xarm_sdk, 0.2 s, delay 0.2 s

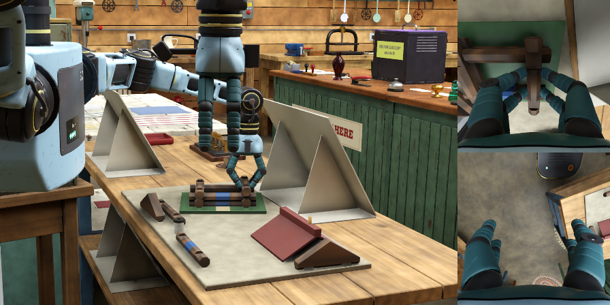R 376 -257 348, 0 0 -100, 0 100 0, 112, tips 19 -66 131, 19 66 131, -19 66 131, -19 -66 131. L 439 573 70, -2 -1 -100, 100 1 -2, 15, tips 19 16 129, 19 -16 129, -19 -15 130, -19 16 129. Base. Camera 384 -1210 516, 1 98 -20, 100 0 1
right.set_servo_cartesian([376.5, -256.7, 348.4, 180.0, -0.1, -180.0])
right.set_gripper_position(850)
right.move_thumb(18.6, -65.9, 131.2)
right.move_index(18.6, 65.7, 131.2)
right.move_middle(-18.6, 65.7, 131.2)
right.move_ring(-18.6, -65.7, 131.2)
left.set_servo_cartesian([438.6, 573.5, 69.8, -178.6, 0.7, 90.7])
left.set_gripper_position(115)
left.move_thumb(18.7, 15.7, 128.9)
left.move_index(18.6, -15.7, 129.4)
left.move_middle(-18.6, -15.2, 130.0)
left.move_ring(-18.6, 16.0, 129.5)
base.move(0.0, 0.0, 0.0)

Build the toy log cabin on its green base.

right.set_servo_cartesian([376.5, -256.6, 348.5, 179.9, -0.1, -180.0])
left.set_servo_cartesian([437.9, 573.4, 60.1, -178.5, 0.8, 91.1])
left.set_gripper_position(2)
left.move_thumb(18.7, -5.4, 118.8)
left.move_index(18.6, 19.4, 106.4)
left.move_middle(-18.6, 21.6, 104.2)
left.move_ring(-18.6, -20.1, 106.5)
base.move(0.0, -0.2, 0.0)
